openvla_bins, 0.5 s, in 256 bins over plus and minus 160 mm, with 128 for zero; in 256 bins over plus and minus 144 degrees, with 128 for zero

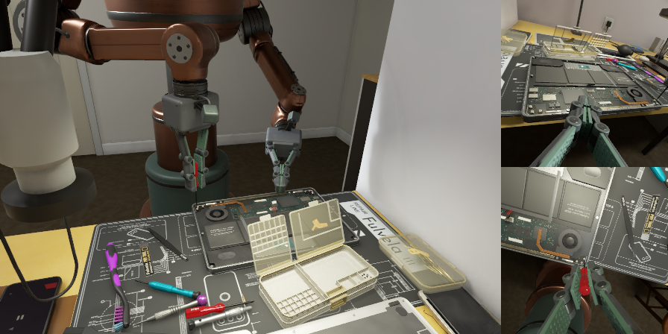R -117 27 680, -3 89 45, -68 31 -67, 12. L 73 41 781, -12 71 -69, -99 -8 9, 0. Camera 422, 3 -89 -45

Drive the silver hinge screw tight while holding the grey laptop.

127 129 126 130 81 104 0 128 127 128 128 128 128 0
